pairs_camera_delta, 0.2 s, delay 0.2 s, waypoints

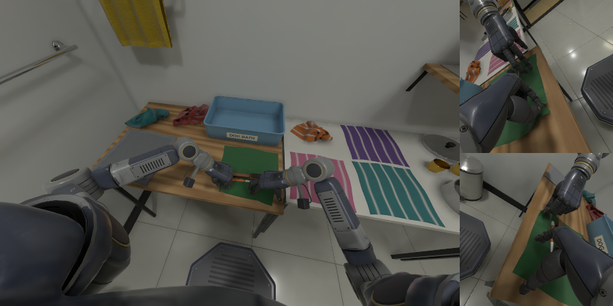R 141 166 608, 0 66 76, -95 -23 20, 96, tips 15 -11 123, 24 100 126, 6 105 125, -10 40 66, -21 39 60. L -29 140 633, 0 65 76, -99 -8 6, 0, tips 16 -44 122, 17 -54 124, 7 -45 63, -10 -43 56, -22 -42 51. Base. Head 10 52. Camera 618, 0 -62 -79

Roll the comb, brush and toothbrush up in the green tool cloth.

R: position x=-1 y=+3 z=-1 rotation rx=+0.9 ry=+0.0 rz=+0.7 grip=-11 thumb thumb_x=+0 thumb_y=+7 thumb_z=+1 index index_x=+0 index_y=-1 index_z=-1 middle middle_x=+0 middle_y=-9 middle_z=+0 ring ring_x=+0 ring_y=+0 ring_z=+0 little little_x=+0 little_y=-1 little_z=+0 | L: position x=+0 y=+1 z=+0 thumb thumb_x=+4 thumb_y=-28 thumb_z=-16 index index_x=+6 index_y=+29 index_z=-17 middle middle_x=+0 middle_y=+0 middle_z=+0 ring ring_x=+0 ring_y=+0 ring_z=+0 little little_x=+1 little_y=+1 little_z=+0 | base forward=+0 left=-1 turn_left=+0.0 | head pan=+0.1 tilt=-0.1
